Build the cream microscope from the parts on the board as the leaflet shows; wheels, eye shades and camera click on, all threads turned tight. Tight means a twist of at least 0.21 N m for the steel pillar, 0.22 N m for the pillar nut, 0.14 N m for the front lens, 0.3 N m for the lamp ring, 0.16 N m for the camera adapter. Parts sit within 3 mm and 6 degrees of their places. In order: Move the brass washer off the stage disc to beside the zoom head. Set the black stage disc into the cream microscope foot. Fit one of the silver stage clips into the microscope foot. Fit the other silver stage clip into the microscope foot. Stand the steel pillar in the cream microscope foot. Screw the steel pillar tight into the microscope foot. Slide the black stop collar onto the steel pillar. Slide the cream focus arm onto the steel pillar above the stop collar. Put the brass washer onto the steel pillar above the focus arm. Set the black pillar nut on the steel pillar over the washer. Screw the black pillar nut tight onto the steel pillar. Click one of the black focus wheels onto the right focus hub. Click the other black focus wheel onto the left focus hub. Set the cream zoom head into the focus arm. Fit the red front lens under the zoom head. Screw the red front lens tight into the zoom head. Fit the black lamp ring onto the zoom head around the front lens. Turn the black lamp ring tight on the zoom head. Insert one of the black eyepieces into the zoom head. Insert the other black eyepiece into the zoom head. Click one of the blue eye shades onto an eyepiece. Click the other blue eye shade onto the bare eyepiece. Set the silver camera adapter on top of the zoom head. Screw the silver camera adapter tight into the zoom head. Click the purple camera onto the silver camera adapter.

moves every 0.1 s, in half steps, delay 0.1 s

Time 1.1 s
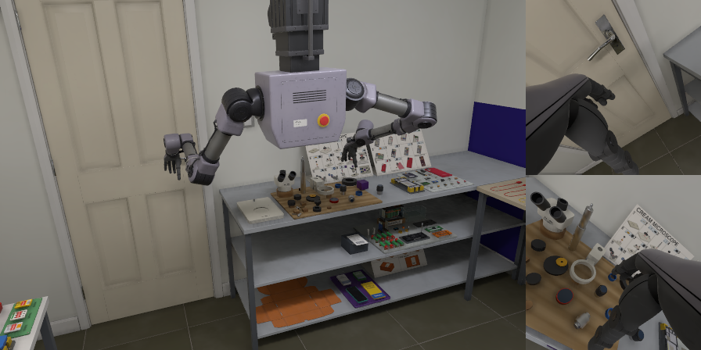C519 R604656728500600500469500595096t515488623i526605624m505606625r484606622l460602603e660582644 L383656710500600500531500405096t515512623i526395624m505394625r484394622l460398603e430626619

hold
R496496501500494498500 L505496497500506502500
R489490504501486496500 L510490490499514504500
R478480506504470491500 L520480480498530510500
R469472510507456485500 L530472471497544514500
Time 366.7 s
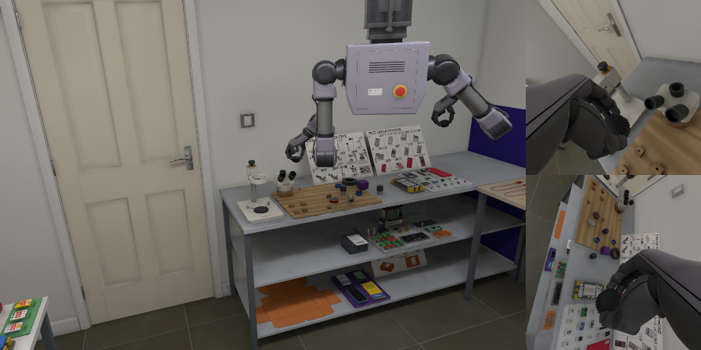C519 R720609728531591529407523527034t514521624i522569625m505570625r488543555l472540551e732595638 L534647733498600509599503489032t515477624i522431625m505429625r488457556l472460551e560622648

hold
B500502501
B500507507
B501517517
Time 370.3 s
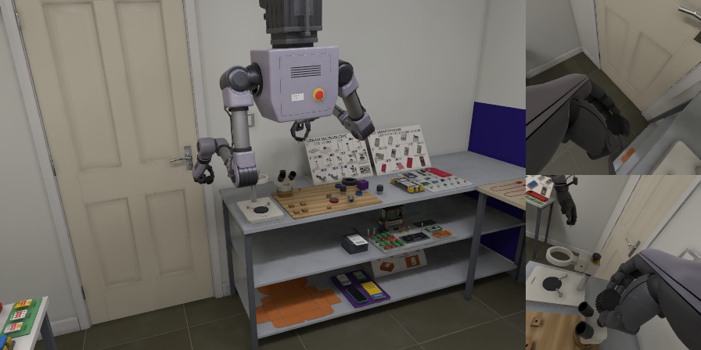C519 R539630756473594480404475515033t515521624i522569625m505569625r488543555l472540551e609606693 L427657692546573551588457482032t515477624i522431625m505429625r488457556l472460551e473621594

R453556482453532529500 L552528566547540471500
R455554483453532529500 L552528566547540471500
R453556480455532530500 L552528566545540470500
R453558478455532530500 L552530568545540470500
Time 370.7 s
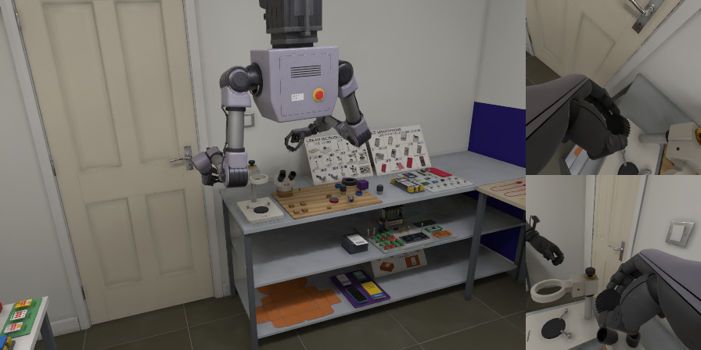C519 R527641751446574459418467547033t515521624i522569625m505569625r488543555l472540551e603612686 L440662706575541552567453442032t515477624i522431625m505429625r488457556l472460551e464621596

R454558476453532531500 L551530571547540471500
R455556479455532530500 L551528570544538472500
R457554479458530526500 L550522565539532477500
R459550480462526525500 L547518559533528480500
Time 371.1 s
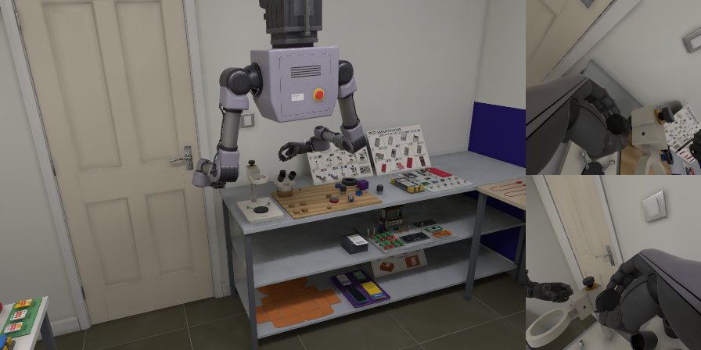C519 R516653746423544454440472575033t515521624i522569625m505569625r488543555l472540551e595617678 L452667721592510537538466414032t515477624i522431625m505429625r488457556l472460551e454621617

R460550478460526525500t505540485i499482495m500478491 L546512546523520486500
R456554477458530526500t505541484i499482494m500478490 L540502526511510494500
R451558472456530528500t504534488i499486496m500481492 L529502510
R445554470458528526500t504535488i499485496 L512502502
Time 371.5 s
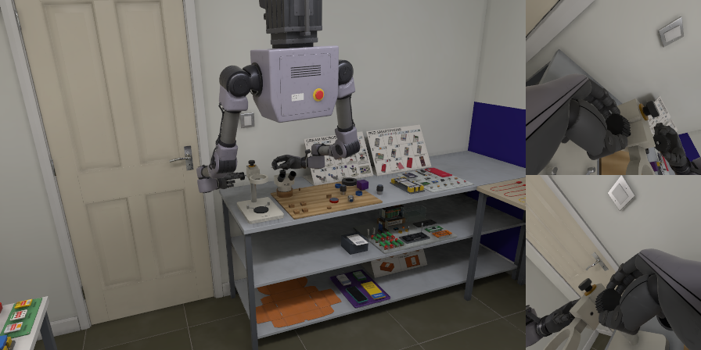C519 R504665740407509465464492593033t515521624i522569625m505569625r488543555l472540551e586620673 L461668727596500529528474407032t515477624i522431625m505429625r488457556l472460551e453618630

R446536477470522518500t504534488i499486496
R458516485486510507500t503533489i499486496 Lt506459483m500523490
R475504493t503532490m500482493
Rt503531490i499487496
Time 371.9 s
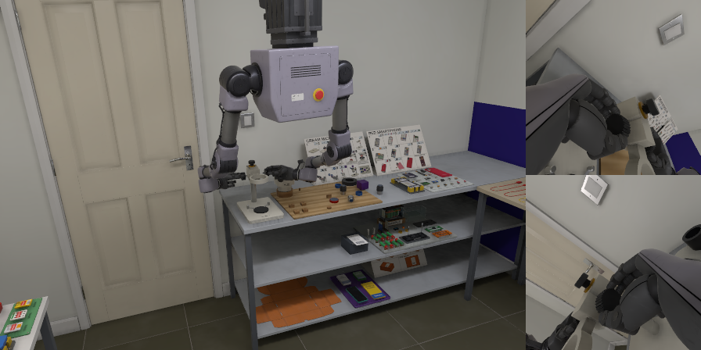C519 R496668738404500471471500596033t515521624i522569625m505569625r488543555l472540551e578621670 L461668727596500529528474408032t516478624i522431625m505429625r488457556l472460551e453618630

R498500500
hold
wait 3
L502500500
hold
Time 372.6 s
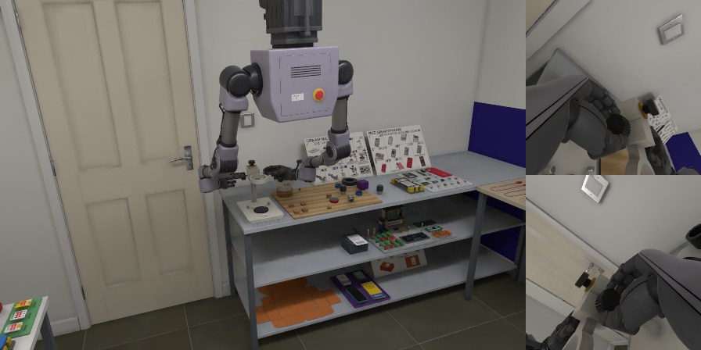C519 R496668738404500471471500596033t515521624i522569625m505569625r488543555l472540551e578621670 L461668727596500529528474408032t516478624i522431625m505429625r488457556l472460551e454618630

hold
hold
R498500500 L502498502
R492500498 L505498503500502500500
R488500500500498500500 L509498504
